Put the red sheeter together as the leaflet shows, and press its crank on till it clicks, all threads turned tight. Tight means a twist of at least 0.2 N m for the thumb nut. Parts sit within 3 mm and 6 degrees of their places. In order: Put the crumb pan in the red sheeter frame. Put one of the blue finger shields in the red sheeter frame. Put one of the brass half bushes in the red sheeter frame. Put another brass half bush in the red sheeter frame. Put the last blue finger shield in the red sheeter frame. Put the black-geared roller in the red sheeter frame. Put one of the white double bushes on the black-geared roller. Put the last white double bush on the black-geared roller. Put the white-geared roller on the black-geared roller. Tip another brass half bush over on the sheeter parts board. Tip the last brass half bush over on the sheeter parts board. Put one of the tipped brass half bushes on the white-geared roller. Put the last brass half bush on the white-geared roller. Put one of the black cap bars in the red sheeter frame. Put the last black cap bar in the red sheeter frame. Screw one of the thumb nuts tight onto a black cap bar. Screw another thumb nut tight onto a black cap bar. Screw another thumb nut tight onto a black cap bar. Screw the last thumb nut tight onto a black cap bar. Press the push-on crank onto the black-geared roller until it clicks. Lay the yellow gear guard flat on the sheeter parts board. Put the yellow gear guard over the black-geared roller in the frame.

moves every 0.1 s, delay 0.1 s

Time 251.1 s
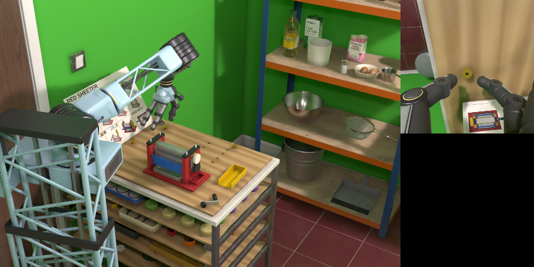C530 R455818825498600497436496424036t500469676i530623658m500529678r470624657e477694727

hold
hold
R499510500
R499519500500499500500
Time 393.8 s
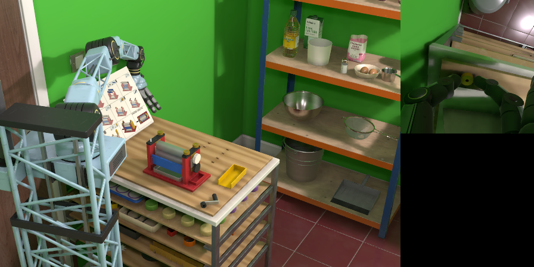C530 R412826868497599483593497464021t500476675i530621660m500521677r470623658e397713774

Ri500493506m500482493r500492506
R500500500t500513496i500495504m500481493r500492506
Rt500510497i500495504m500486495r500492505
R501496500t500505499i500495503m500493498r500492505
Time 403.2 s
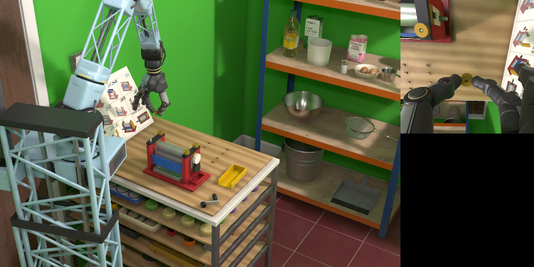C530 R447781778501600502414500551017t500477675i530595676m500518677r470595676e436622707

R496502449498461501500
R497504449499461500500
R497505449499461501500
R497506451499462501500
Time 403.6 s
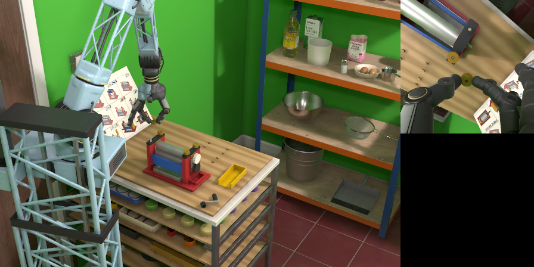C530 R446782757500600501400500499017t500477675i530595676m500518677r470595676e440617694

R497506454499464501500
R497505462499470501500
R497503471499478500500
R498502484499488500500
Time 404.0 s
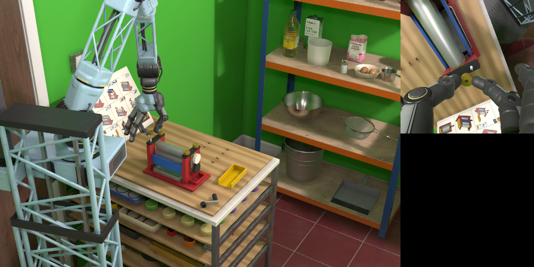C530 R444784740499600500411499454017t500477675i530595676m500518677r470595676e443614684

hold
hold
hold
R500500500500500500500
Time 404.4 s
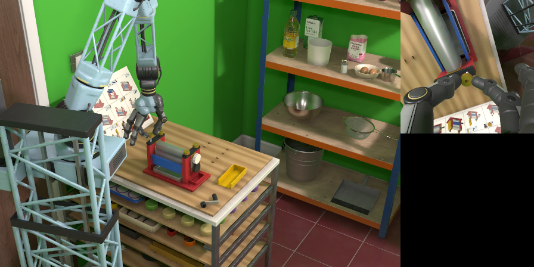C530 R444784737499600499415499448017t500477675i530595676m500518677r470595676e443614682

R500501500501501500500
R499503499501503499500
R499504499501504498500
R499505499
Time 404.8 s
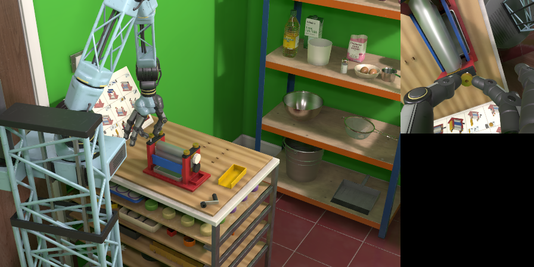C530 R444785737500600500413500450017t500477675i530595676m500518677r470595676e443614682

R500505500
R500505499
R500504500
hold
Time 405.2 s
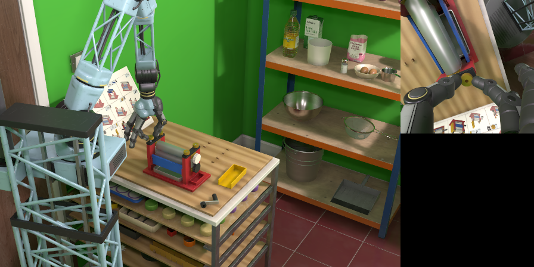C530 R444787737501600500413501451017t500478675i530595676m500518677r470595676e442614685

hold
hold
R500501500
R500503500
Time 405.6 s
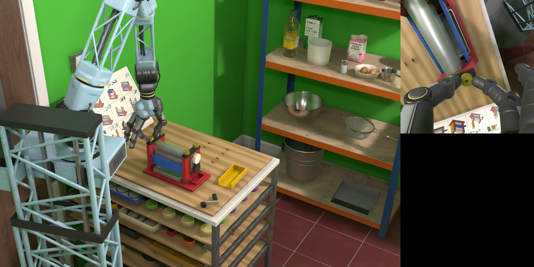C530 R444788737501600500413501451017t500478675i530595676m500518677r470595676e442615685

R501503500
hold
hold
R501501500501512500500m500483494
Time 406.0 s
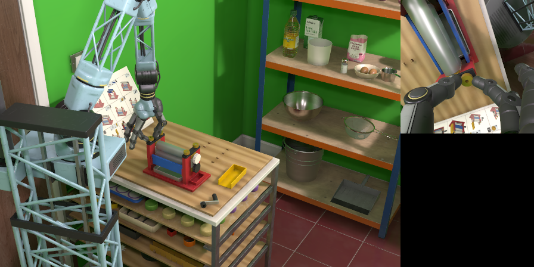C530 R444788737501600500413501451017t500478675i530595676m500519677r470595676e443615686

R501501500501526500500
R500500500500541500500t500510496m500484494
R500501501500551500500
R500501501500558500500m500485495
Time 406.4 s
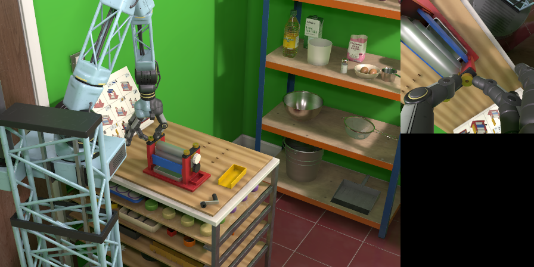C530 R444788737501600501401501489018t500478675i530595676m500519677r470595676e439614688

R500500500500560500500
R501500500500561500500
R501501501500560500500
R501501501500560500500
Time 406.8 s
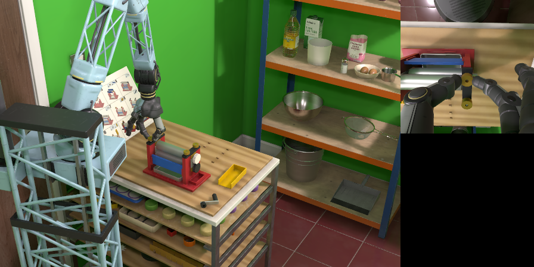C530 R444788737501600500426500567018t500478675i530595676m500519677r470595676e432613693

R500500501499560500500
R500500500499560499500
R500501500500560499500
R500501500500560499500
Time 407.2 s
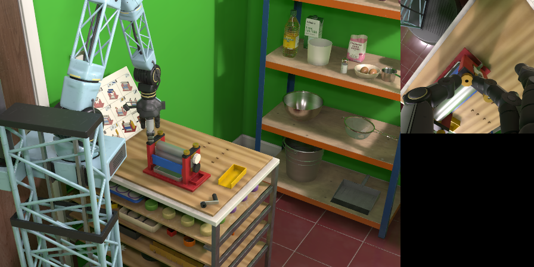C530 R444788737500600499500501600018t500478675i530595676m500519677r470595676e424613697

R501500500500560500500
R501501500500560500500
R500501500500560500500
R500500500500560500500
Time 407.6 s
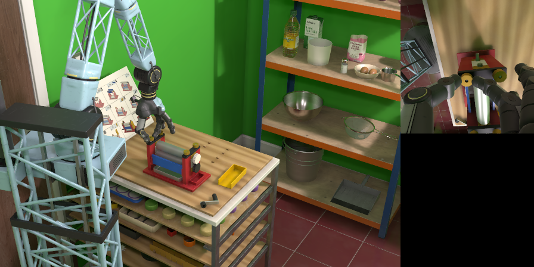C530 R445789737500600499575501566018t500477675i530595676m500518677r470595676e417613702

R500501500500560500500
R500501500500560500500
R500500500500560500500
R500500500500560500500
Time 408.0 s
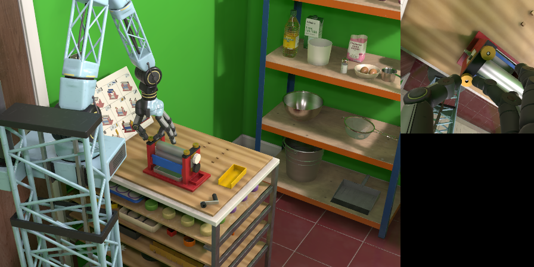C530 R445789737499600500599501487018t500477675i530595676m500518677r470595676e411613706

R499501500500560500500
R499501501499559500500
R499501501499558500500
R499500501500557500500
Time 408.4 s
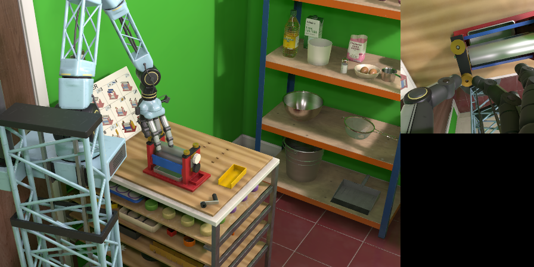C530 R444789737499600500557501418018t500478675i530595676m500519678r470595676e403615710

R499500500500555500500
R500501501500554500500
R500501501500553500500
R499501501500545500500
